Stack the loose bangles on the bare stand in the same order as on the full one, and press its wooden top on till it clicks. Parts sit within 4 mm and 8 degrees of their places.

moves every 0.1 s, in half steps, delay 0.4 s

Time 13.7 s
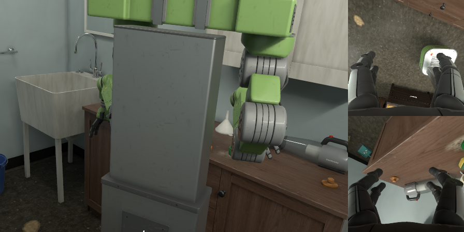C518 R606625551556581514476500597100t518442647i518558647m482558647r482442647e562590468 L434647597500600500592500461126t518574647i518426647m482426647r482574647e462595526

R534508453498530480500
R530506462500524486500
R519506472498516490500
R511504482499508494500
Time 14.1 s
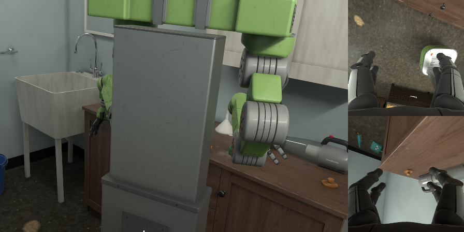C518 R613626541570572501498500600100t518442647i518558647m482558647r482442647e562591464 L434646597500600500592500461126t518574647i518426647m482426647r482574647e462595526

R505500491
hold
hold
hold
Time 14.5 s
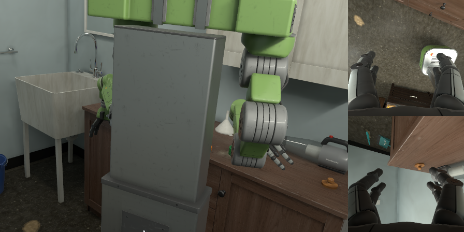C518 R618627534576564490513500599100t518442647i518558647m482558647r482442647e562592464 L434646597500600500592500461126t518574647i518426647m482426647r482574647e462595526

hold
hold
R501500496
L501498496
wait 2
L500498498
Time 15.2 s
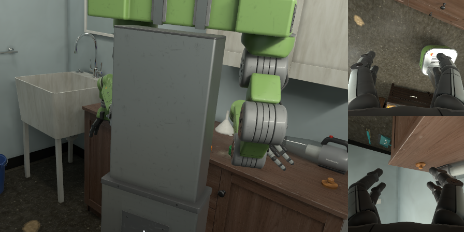C518 R618627534576564490514500599100t518442647i518558647m482558647r482442647e562592464 L434646597500600500592500461126t518574647i518426647m482426647r482574647e462595526

hold
B501504500
B503509500
R498498498 B505516500
B507522500
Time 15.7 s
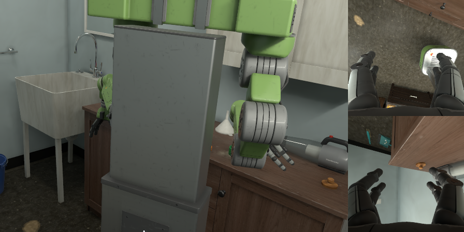C518 R618627534576564490514500599100t518442647i518558647m482558647r482442647e562592464 L434646596500600500592500461126t518574647i518426647m482426647r482574647e462595525

B508529500
B510535500
B512540500
B513545500
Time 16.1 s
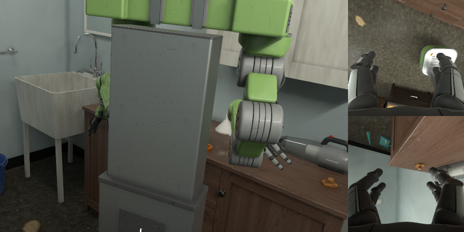C518 R615627536576564490514500599100t518442647i518558647m482558647r482442647e559592466 L431646599500600500592501461126t518574647i518426647m482426647r482574647e460595528

B514549500
B516554500
B518557500
B518560500
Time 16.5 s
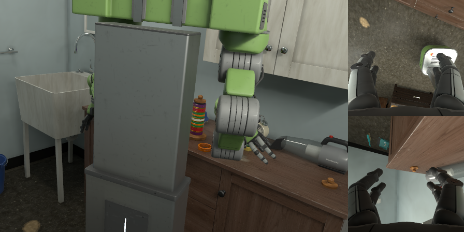C518 R603627546576564490514500599100t518442647i518558647m482558647r482442647e548592475 L419646609500600500592500461126t518574647i518426647m482426647r482574647e449595537

B518563500
B519565500
B520567500
B520567500
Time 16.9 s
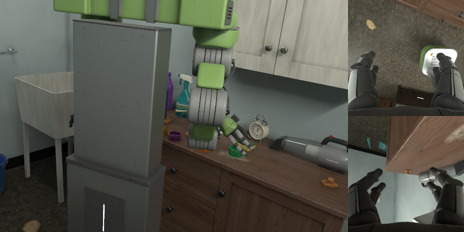C518 R585627561576564490514500599100t518442647i518558647m482558647r482442647e530592489 L400646624500600500592500461126t518574647i518426647m482426647r482574647e431595551

B520567500
B520567500
B519566500
B519563500
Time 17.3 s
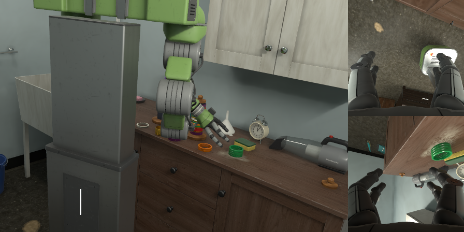C518 R562627579576564490514500599100t518442647i518558647m482558647r482442647e509592507 L378646642500600500592500461126t518574647i518426647m482426647r482574647e409595569

B518561500
B517558500
B516555500
B515550500
